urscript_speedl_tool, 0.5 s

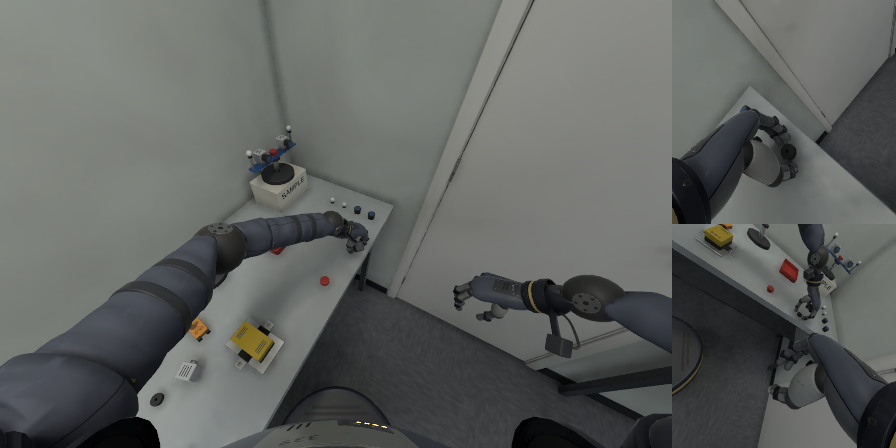R 329 547 211, 0 100 0, -77 1 64, 30, tips 15 24 125, 24 70 125, 7 70 125, -10 40 66, -21 39 60. L 75 673 492, 0 100 0, -76 0 -65, 35, tips 15 -22 124, 24 -72 125, 6 -72 125, -10 -40 66, -21 -39 60. Base. Head 0 48. Camera 690, 0 74 67, 100 0 0

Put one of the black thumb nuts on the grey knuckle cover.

speedl(in_tool([0.000, 0.000, 0.000, 0.00, 0.00, 0.00]), a=5) # right
rq_move(174) # right
set_thumb([0.000, 0.000, 0.000]) # right
set_index([0.000, 0.000, 0.000]) # right
set_middle([0.000, 0.000, 0.000]) # right
set_ring([0.000, 0.000, 0.000]) # right
set_little([0.000, 0.000, 0.000]) # right
speedl(in_tool([0.000, 0.000, 0.001, 0.00, 0.00, 0.00]), a=5) # left
rq_move(189) # left
set_thumb([0.000, -0.011, 0.000]) # left
set_index([0.000, 0.013, 0.000]) # left
set_middle([0.000, 0.012, 0.000]) # left
set_ring([0.000, 0.000, 0.000]) # left
set_little([0.000, 0.000, 0.000]) # left
set_base([0.000, 0.000, 0.000])
set_head([0.00, 0.00])
